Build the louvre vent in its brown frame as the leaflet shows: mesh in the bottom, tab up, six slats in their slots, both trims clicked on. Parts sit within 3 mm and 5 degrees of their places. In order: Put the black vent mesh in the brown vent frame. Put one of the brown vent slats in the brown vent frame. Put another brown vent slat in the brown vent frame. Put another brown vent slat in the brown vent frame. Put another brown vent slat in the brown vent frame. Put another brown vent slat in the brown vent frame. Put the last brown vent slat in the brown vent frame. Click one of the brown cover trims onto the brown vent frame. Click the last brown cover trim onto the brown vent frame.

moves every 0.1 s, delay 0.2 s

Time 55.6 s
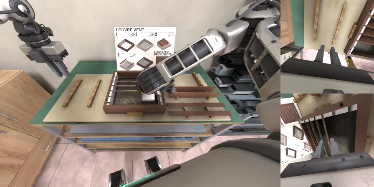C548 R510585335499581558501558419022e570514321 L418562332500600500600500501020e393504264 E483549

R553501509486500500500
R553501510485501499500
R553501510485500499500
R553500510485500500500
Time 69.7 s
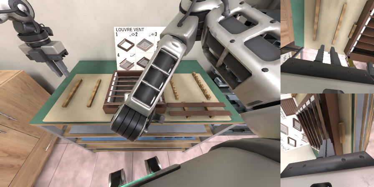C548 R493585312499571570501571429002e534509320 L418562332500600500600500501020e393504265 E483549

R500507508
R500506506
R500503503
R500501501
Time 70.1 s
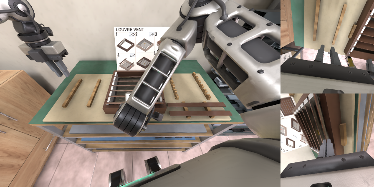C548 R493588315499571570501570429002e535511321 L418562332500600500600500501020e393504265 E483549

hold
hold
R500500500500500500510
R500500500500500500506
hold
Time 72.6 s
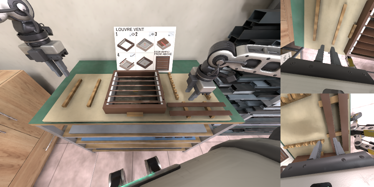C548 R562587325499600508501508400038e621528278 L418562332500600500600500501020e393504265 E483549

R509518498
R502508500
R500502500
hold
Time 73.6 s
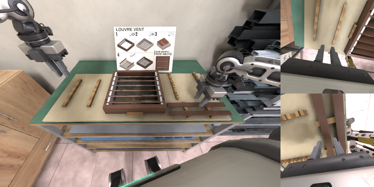C548 R573595322500600500501500400038e624532271 L418562332500600500600500501020e393504265 E483549

R500512500
R500509500
R501505500
R500502500
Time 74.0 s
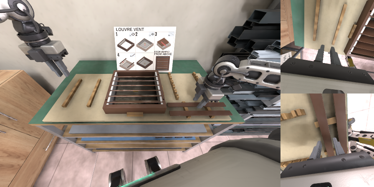C548 R573599322500600500501500400038e623531272 L418562332500600500600500501020e393504265 E483549

hold
hold
R500500500500500500462
hold
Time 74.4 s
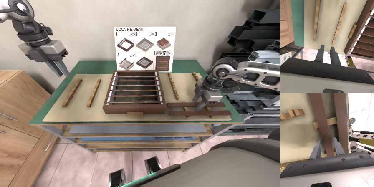C548 R573600322500600500501500400038e623531272 L418562332500600500600500501020e393504265 E483549

hold
hold
R500498500
R500491501
R500481503
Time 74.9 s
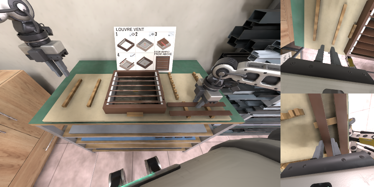C548 R573600322500600500501500400025e623531272 L418562332500600500600500501020e393504265 E483549

R496468505500502500500
R490460507500504500500
R474471509500510499500
R459488510500516499500
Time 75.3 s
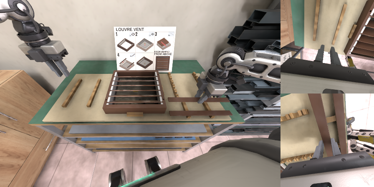C548 R572589323500600500499500400025e623531272 L418562332500600500600500501020e393504265 E483549

R453497511500518500500
R452499510500519501500
R452500510500519501500
R452500510500519501500e465483539
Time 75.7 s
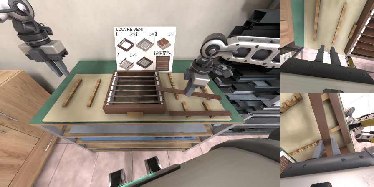C548 R554584328501600500476500403025e617523288 L418562332500600500600500501020e393504265 E483549

R452500510501519500500
R453499510501519500500
R453499510500519501500
R453499510500519501500
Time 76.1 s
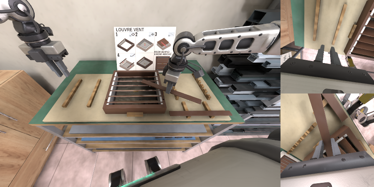C548 R532584332501600500448501414025e601516306 L418562332500600500600500501020e393504265 E483549

R452500510501519500500
R452499510501518500500e454494519
R453499511500518501500e454495515
R453499511500519501500
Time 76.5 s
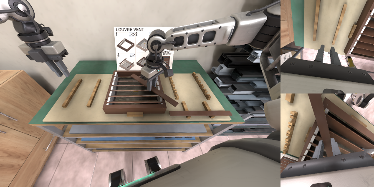C548 R511584337501600500426501433025e582514317 L418562332500600500600500501020e393504265 E483549

R452500510501519500500
R452500510501519500500
R453499510500519501500
R453499510500518501500
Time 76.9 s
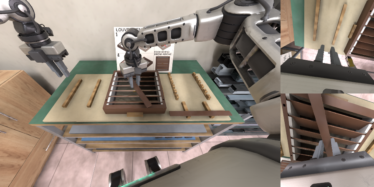C548 R490584341501600500410501457025e560513323 L418562332500600500600500501020e393504265 E483549

R453499510501518500500
R455500510501518500500
R463506509501515500500
R473510507501511500500
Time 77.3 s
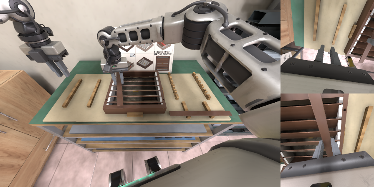C548 R468584345500600500401500485025e538516323 L418562332500600500600500501020e393504265 E483549

R486509504
R496506502
R501503501500500501500
hold
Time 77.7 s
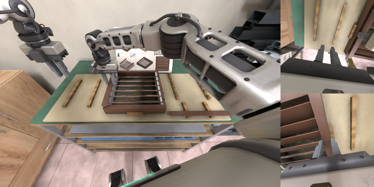C548 R458587348500600500400500498025e524520319 L418562332500600500600500501020e393504265 E483549

hold
hold
R500502500
R499505499
R499508499
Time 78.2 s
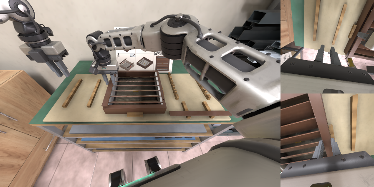C548 R459588348500600500400500498025e524521319 L418562332500600500600500501020e393504265 E483549

R500507500
R500505500
hold
hold
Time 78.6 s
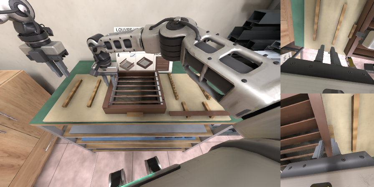C548 R458591347500600500400500498025e524522319 L418562332500600500600500501020e393504265 E483549

R500503500500500499500
R500507500
R500510500
R500513500
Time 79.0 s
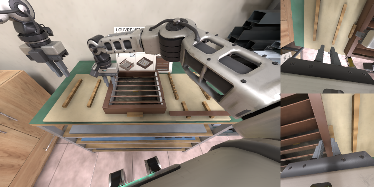C548 R458591348500600500400500499025e523523319 L418562332500600500600500501020e393504265 E483549

R500514500
hold
R500509500500500500500
R500506500
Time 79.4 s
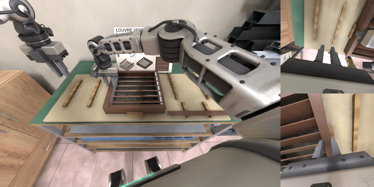C548 R458592348500600501400500499025e523523319 L418562333500600500600500501020e393504265 E483549

R500502500
R500498500
R500497500
hold
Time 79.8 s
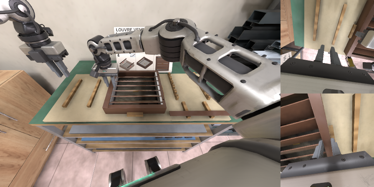C548 R458592348500600501400500499025e523523319 L418562332500600500600500501020e393504265 E483549

hold
R500497500500500500513
hold
hold
hold
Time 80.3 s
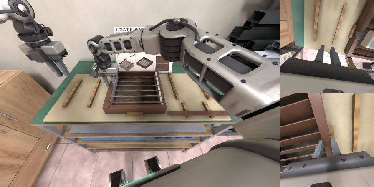C548 R458592347500600501400500499027e524523319 L418562332500600500600500501020e393504264 E483549

R500497500
R500489499
R508482497500503500500
R523481492500509500500
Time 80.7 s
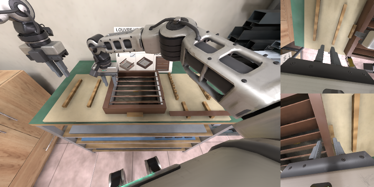C548 R458590348500600501400500499038e524522319 L418562332500600500600500501020e393504265 E483549

R536486488499514500500
R544494486499517500500e547481507
R547501485500518500500
R547503484499519500500
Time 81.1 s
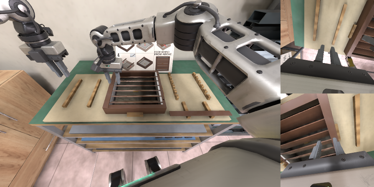C548 R467583344500600501401500511038e535515322 L418562332500600500600500501020e393504265 E483549

R547503484499519500500
R547502484499519499500
R547502484499519499500
R547503484499518500500
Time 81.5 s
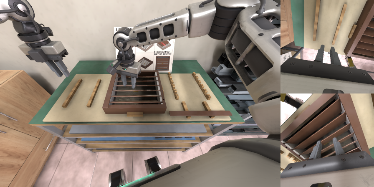C548 R488583338499600501408499538038e556509322 L418562332500600500600500501020e393504265 E483549

R548503484500518500500
R548503484500518499500e542498483
R547503485499518499500e541499480
R546502485499519500500
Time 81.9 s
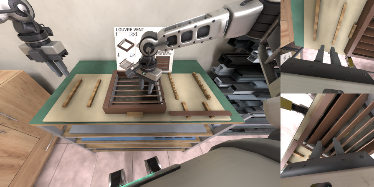C548 R509584331499600501422499563038e577507318 L418562332500600500600500501020e393504265 E483549

R547502484500519500500
R547503484500518499500e547522468
R546503484499518499500
R546503485499518499500
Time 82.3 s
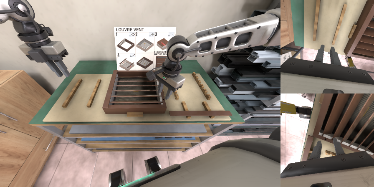C548 R530585324499600501444499583038e598509306 L418562332500600500600500501020e393504265 E483549

R547502485500518499500
R548502484500518499500
R547503485499518499500
R547504485499518499500
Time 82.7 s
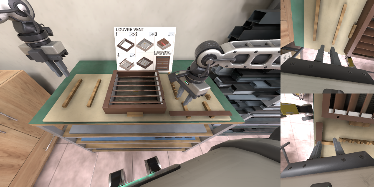C548 R551586317499600500469499595038e617522288 L418562332500600500600500501020e393504265 E483549

R539511488500515499500
R525522492500510499500
R512522497
R505513499
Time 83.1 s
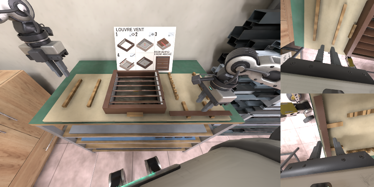C548 R570589310499600500495500600038e625537263 L418562332500600500600500501020e393504265 E483549

R501505500500500500500
R500501500
hold
hold
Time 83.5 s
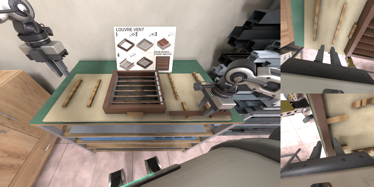C548 R573595309500600500498500600038e625538259 L418562332500600500600500501020e393504265 E483549

R500503500
R500507500
R500511501e500493504
R500512501e500491505
R501509500
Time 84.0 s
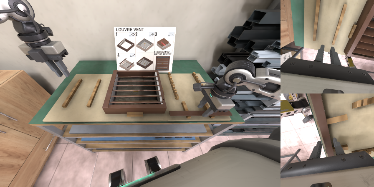C548 R573597309500600500498500600038e625537259 L418562332500600500600500501020e393504265 E483549

R501505500
hold
hold
R499500500500500500462
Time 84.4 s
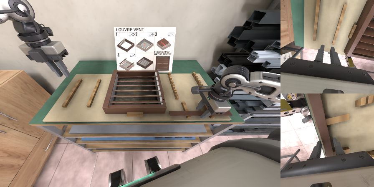C548 R573601309500600500498500600038e626535261 L418562332500600500600500501020e393504265 E483549

hold
hold
hold
R500498500
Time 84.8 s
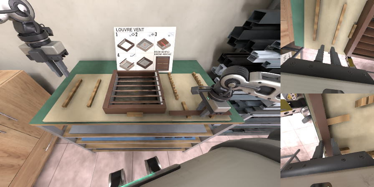C548 R573601309500600500498500600025e626535261 L418562332500600500600500501020e393504265 E483549

R500491500
R500482502
R498469506500498500500
R495461509500495500500
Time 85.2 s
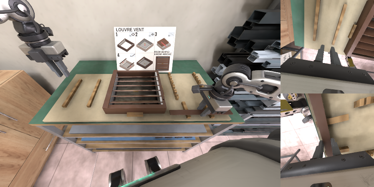C548 R573598310500600500498500600025e626535260 L418562332500600500600500501020e393504265 E483549

R489471513500489499500
R484487516500484499500
R481496516500482500500
R481499515500482501500
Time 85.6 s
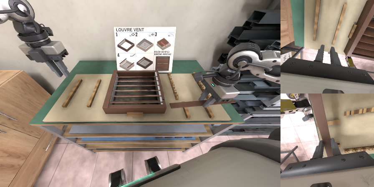C548 R570585314501600500486500599025e625533266 L418562332500600500600500501020e393504265 E483549

R481499515500481500500
R481499516500481500500
R481500516500482500500
R481500515500482500500
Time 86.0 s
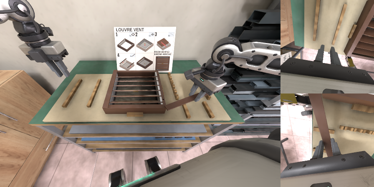C548 R561584321501600500458500591025e621527279 L418562332500600500600500501020e393504265 E483549

R481499515500481501500
R481499516500481501500e486488521
R481499516501482500500
R481499516501482500500
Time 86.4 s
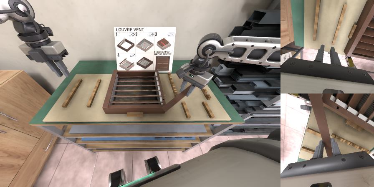C548 R552584328500600499434500575025e615523290 L418562332500600500600500501020e393504265 E483549

R481500515500482500500
R482500515500482500500
R481499515500482500500
R481499515500481500500
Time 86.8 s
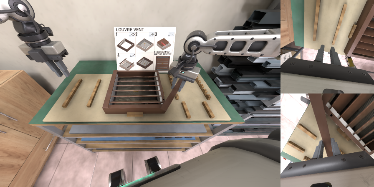C548 R544584335501600500415501553025e607519300 L418562332500600500600500501020e393504265 E483549

R481499515500481501500
R482499515500482501500
R482499516501482500500e480494514
R481500515501482500500
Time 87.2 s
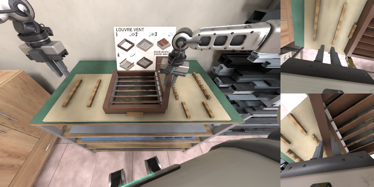C548 R535584342500600499404500527025e599517307 L418562332500600500600500501020e393504265 E483549

R484505513500485500500
R489511510500489500500
R494509505501494500500
R498505501
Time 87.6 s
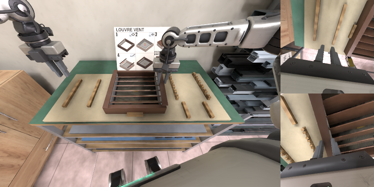C548 R528585348501600499400501502025e591516313 L418562332500600500600500501020e393504265 E483549

hold
R500501500
hold
R500500500
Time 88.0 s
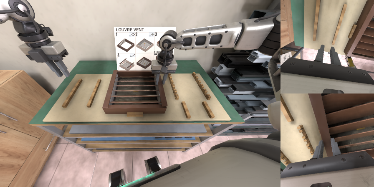C548 R527588349500600500400500499025e589517315 L418562332500600500600500501020e393504265 E483549

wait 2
R500503500
R499505500
R499506500
R500506500
R500504500500500501500
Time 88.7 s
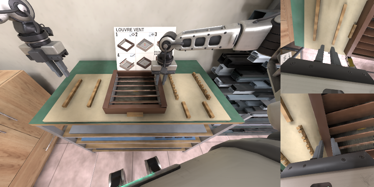C548 R527589349501600500400501499025e588517315 L418562332500600500600500501020e393504265 E483549

hold
hold
R500503500
R500507500
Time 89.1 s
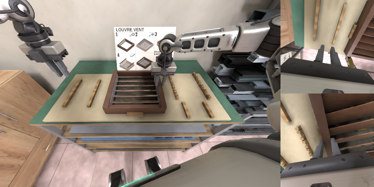C548 R527591349500600500400500499025e588518315 L418562332500600500600500501020e393504265 E483549

R500509500
R500512500
R500513500
hold
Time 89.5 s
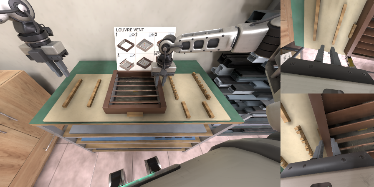C548 R527591349500600501400500499025e588519315 L418562333500600500600500501020e393504265 E483549

R500508499
R500505499
R500501499
R500497499
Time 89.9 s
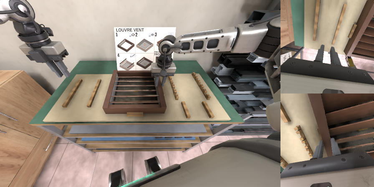C548 R527592349500600501400500499025e588519315 L418562333500600500600500501020e393504265 E483549

R500496499
hold
hold
R499496500499500500513
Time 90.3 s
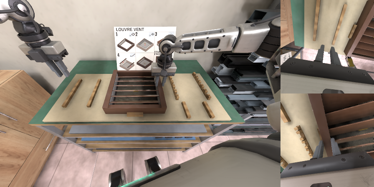C548 R527591348500600501400500499025e589519315 L418562332500600500600500501020e393504264 E483549

hold
hold
R501501500
R501497500
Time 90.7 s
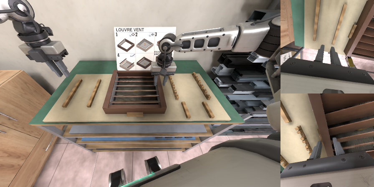C548 R527590349500600500400500499038e588518315 L418562332500600500600500501020e393504265 E483549

R501488500
R507477497500499500532
R518467492
R529464487500500500500
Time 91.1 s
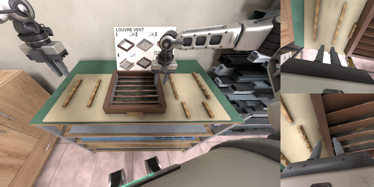C548 R527586348500600500400500499041e589518314 L418562332500600500600500501020e393504265 E483549

R538467484e534494472
R542471482e534498469
R542473482e531504469
R535477485e525506473
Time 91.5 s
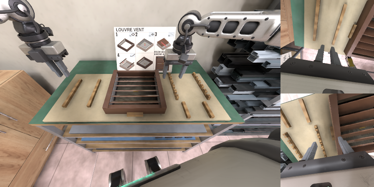C548 R541571343499600500400499499070e601514305 L418562332500600500600500501020e393504265 E483549

R525484489e516504481
R514491494
R506497498
hold
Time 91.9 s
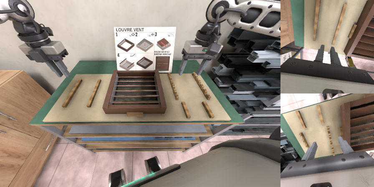C548 R555563337499600500400499499070e612516294 L418562332500600500600500501020e393504265 E483549

R500500500
hold
hold
hold
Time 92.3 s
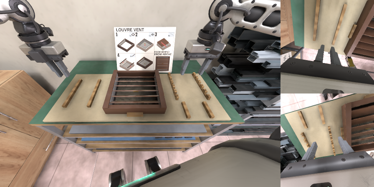C548 R556562336500600500400500499070e612516293 L418562332500600500600500501020e393504265 E483549

hold
hold
hold
hold
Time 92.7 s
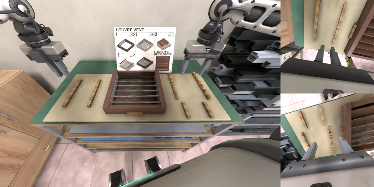C548 R556562336500600500400500499070e612516293 L418562332500600500600500501020e393504265 E483549

done
